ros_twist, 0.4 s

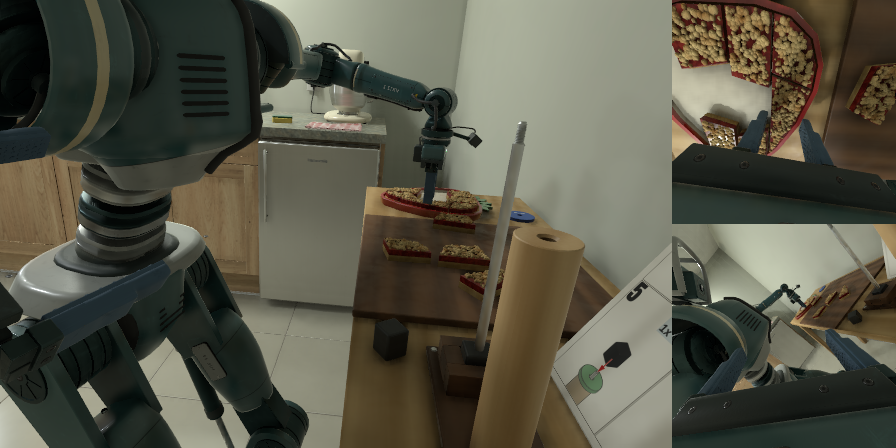R 181 -291 221, 17 98 0, 79 -14 -60, 110. L 363 493 46, 0 0 -100, -2 -100 0, 45. Base. Camera 397 -499 314, -23 91 -34, 96 26 5

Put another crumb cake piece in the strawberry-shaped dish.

right_twist: {linear: {x: 0.000, y: 0.000, z: 0.000}, angular: {x: 0.00, y: 0.00, z: 0.00}}
right_gripper: {position: 0.110}
left_twist: {linear: {x: 0.013, y: -0.062, z: 0.097}, angular: {x: 0.15, y: -0.24, z: 0.05}}
left_gripper: {position: 0.063}
cmd_vel: {linear: {x: 0.000, y: 0.000}, angular: {z: 0.000}}
